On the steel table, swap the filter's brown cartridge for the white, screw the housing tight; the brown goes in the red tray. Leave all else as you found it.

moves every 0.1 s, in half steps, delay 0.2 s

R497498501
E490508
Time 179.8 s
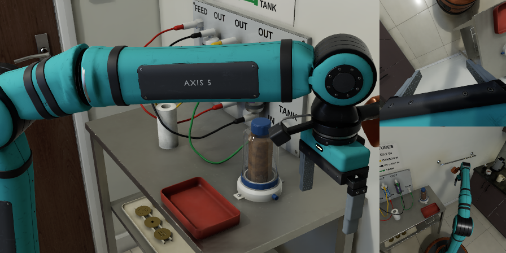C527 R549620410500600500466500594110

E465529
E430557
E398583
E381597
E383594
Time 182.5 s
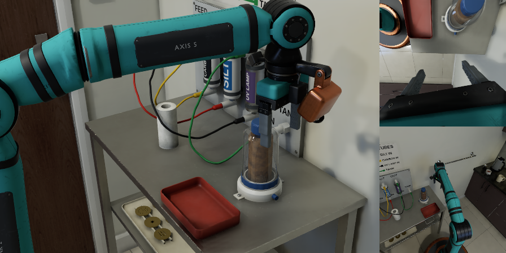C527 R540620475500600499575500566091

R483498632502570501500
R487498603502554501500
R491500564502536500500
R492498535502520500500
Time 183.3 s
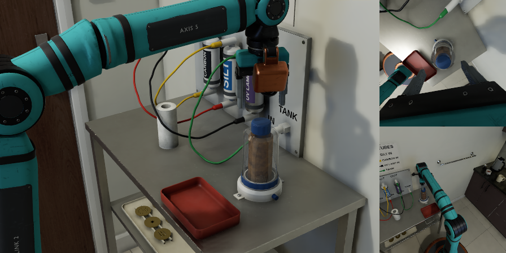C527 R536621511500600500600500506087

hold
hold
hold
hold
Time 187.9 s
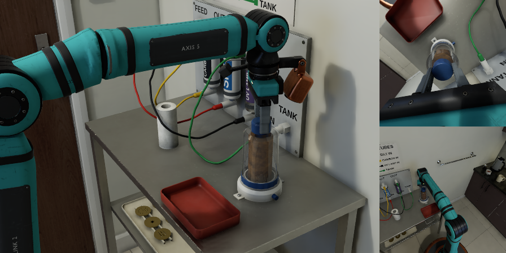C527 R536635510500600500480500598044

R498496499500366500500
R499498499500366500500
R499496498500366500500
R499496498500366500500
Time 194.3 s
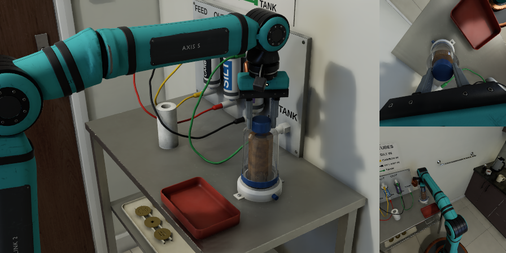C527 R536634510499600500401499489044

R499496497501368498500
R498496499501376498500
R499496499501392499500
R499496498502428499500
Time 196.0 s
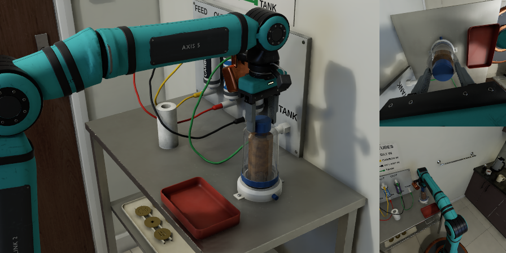C527 R536634510500600500414500449057

R498498500502634500500
R498498498502634500500
R499498498502636499500
R499498498500634500500
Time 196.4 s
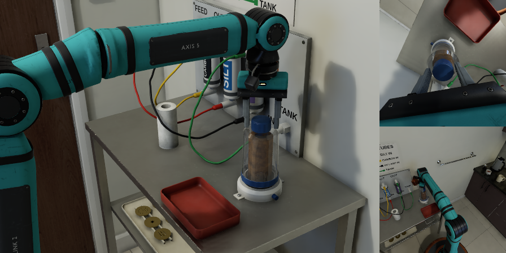C527 R536634510500600500404500528057

R499498498500634500500
R498498499500634500500
R498498499500634500500
R498496499500634500500
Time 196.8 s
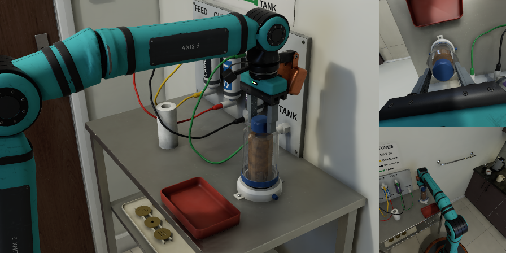C527 R537634510500600501464499593057

R498498500500634500500
R498498500500636500500
R497498499500636500500
R497498499500636500500
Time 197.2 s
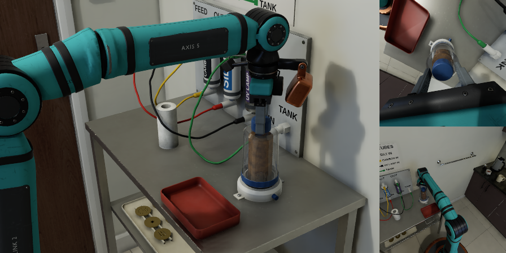C527 R537634510500600501533499594057

R499496499500634500500
R498498499502634501500
R498498499502630501500
R498498498500612502500
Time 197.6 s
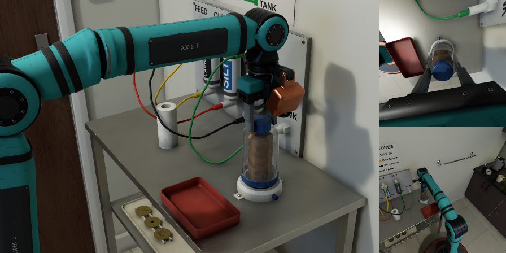C527 R536634510501600500592499540057

R498498498500586502460
R500498498500544500460
R498498499500502500460
R499498498500446500490
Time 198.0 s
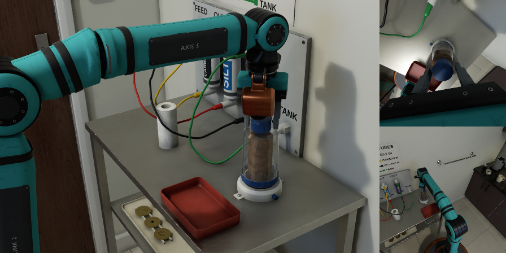C527 R536634510500600500596500471047

R499496498500404500490
R499496498499374498490
R500496498500366498500
R500496498500364498500
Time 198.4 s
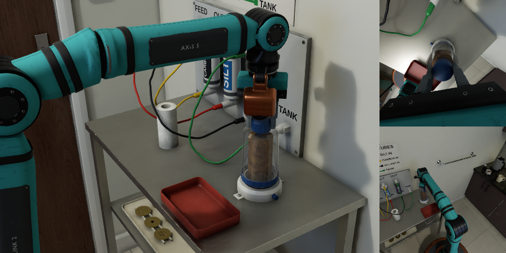C527 R536634510500600500600500499044

R501496498501366498500
R498496499501366498500
R498496499500366497500
R499496498500366497500
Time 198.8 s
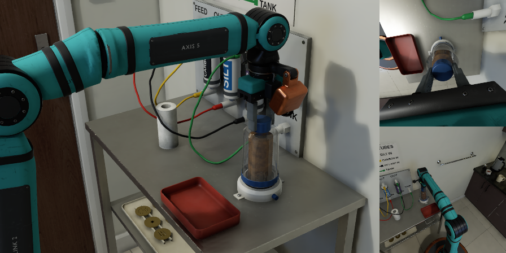C527 R536634510500600500576500565044

R499496498501366497500
R499496498501364498500
R500496498500364498500
R500496498500364498500
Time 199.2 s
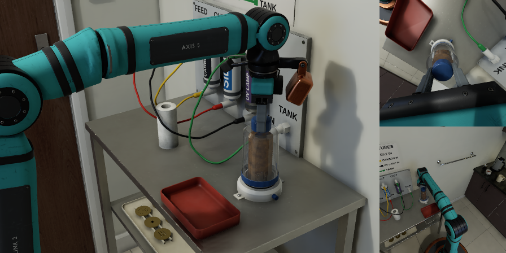C527 R536634510500600500506500600044

R499496497501366498500
R499496497501366498500
R500496497501366499500
R499496498502366499500
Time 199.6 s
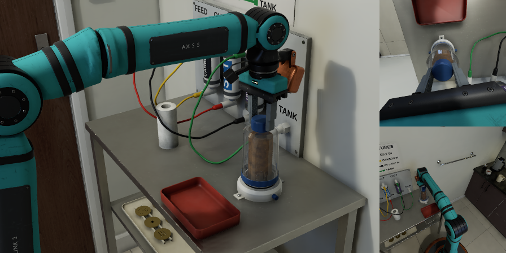C527 R536634510500600500424500565044

R499496498502366499500
R500496498500366500500
R500496498500366500500
R500496498500366498500
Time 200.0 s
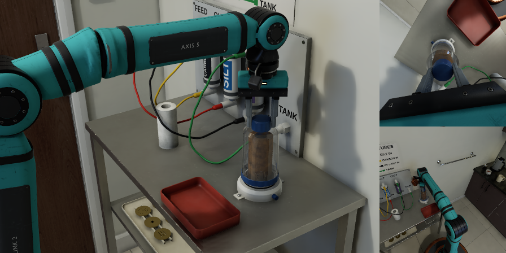C527 R536634510500600500401500489044

R501496498501366498500
R500496497501376498500
R500496497501392499500
R501496497502428499500
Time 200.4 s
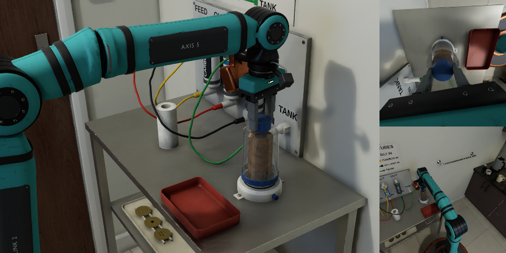C527 R536634510500600500440500420044

hold
hold
hold
hold
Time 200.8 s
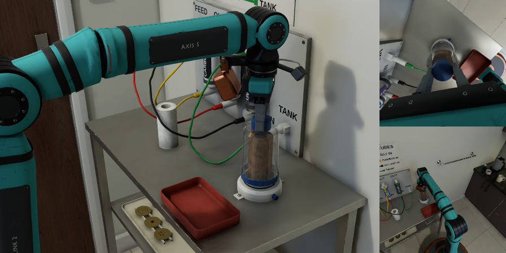C527 R536633510500600500476500403044

R500498498500500500500
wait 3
R500498498500522500513
R501498498500546498500
R499498498502582499500
R499496498502608499500
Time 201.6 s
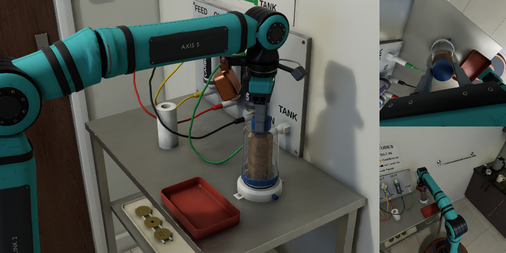C527 R536634510500600500467500406057

R497496499502628499500
R499498498500634500500
R499498499500636500500
R498498499502634501500
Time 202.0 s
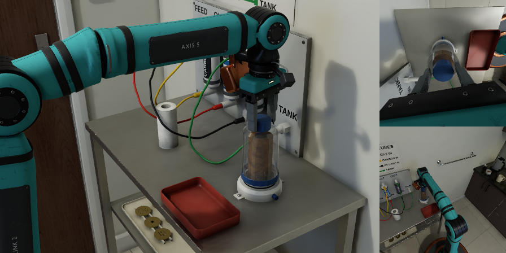C527 R537633510501600500414501449057

R498498499502634501500
R496498500500634500500
R498498498500636500500
R498498499500636500500
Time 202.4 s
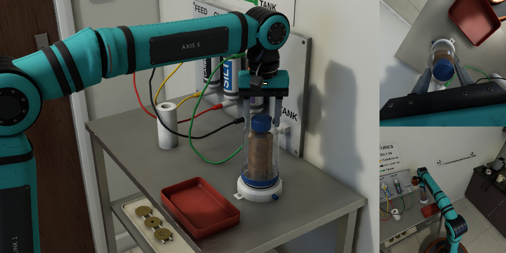C527 R537634510500600501402500518057

R499498498502634499500
R499498498500634500500
R498496499500634500500
R498496499500634500500
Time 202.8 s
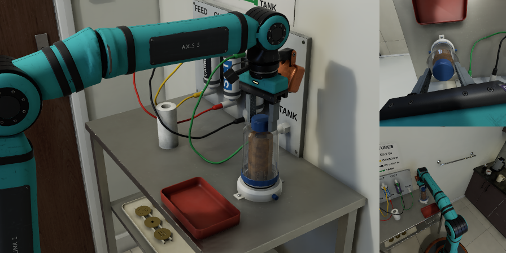C527 R537634510500600501446500584057

R498498499500634500500
R496498498500634500500
R498498498500634500500
R497498499500634500500
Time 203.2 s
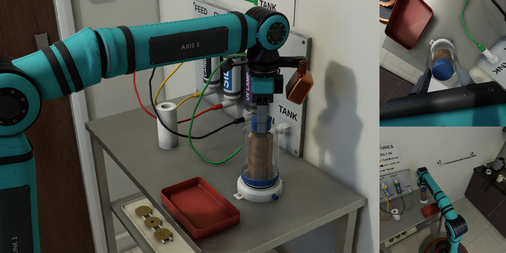C527 R536633510500600500524499597057

R497498499500636500500
R499498499500636500500
R498498499500636500500
R500498500502630501500
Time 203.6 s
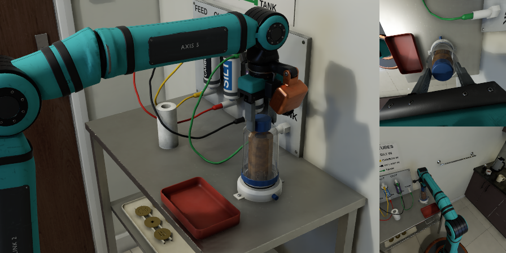C527 R536634510501600500592499540057

R498498500502612500500
R498498500500584502460
R498496498500544500460
R500496500500502500460
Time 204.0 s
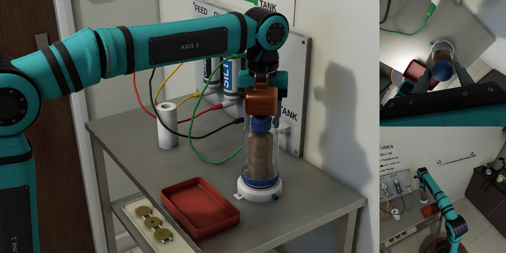C527 R536634510501600501596500471046

R500494500500448500490
R500492500500402500490
R499490498500374500490
R500490498500364500500
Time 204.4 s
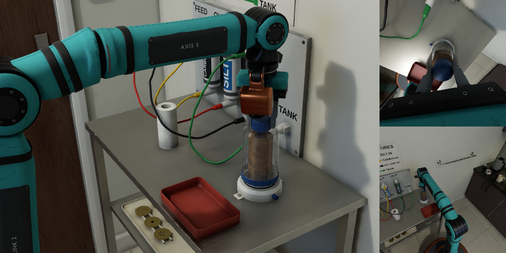C527 R536634510500600500599500488045

R500490498500364500500
R500490500500362500500
R498490499498362499500
R498490499498362499500
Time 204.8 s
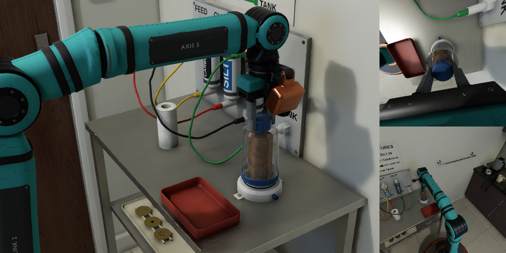C527 R536633510500600500577500564045

R499490498499364498500
R499490498499364498500
R499490498499364498500
R500490498500364498500
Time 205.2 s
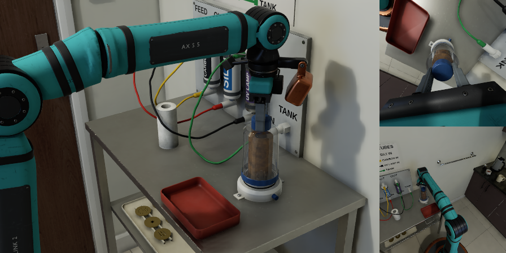C527 R536633510500600500505500600045

R498490498500366498500
R499490497501366498500
R499490497501366498500
R500490497501366499500
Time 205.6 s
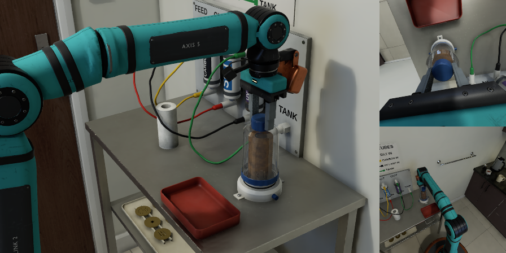C527 R536633510500600500431500572045

R501490497501366497500
R499490498501366497500
R500490498502364498500
R500490496500364498500
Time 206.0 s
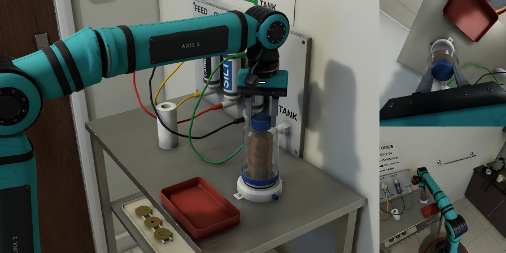C527 R536633510500600500400500499045

R501490496500366498500
R502490496501368498500
R500490497501376498500
R500490497501392499500
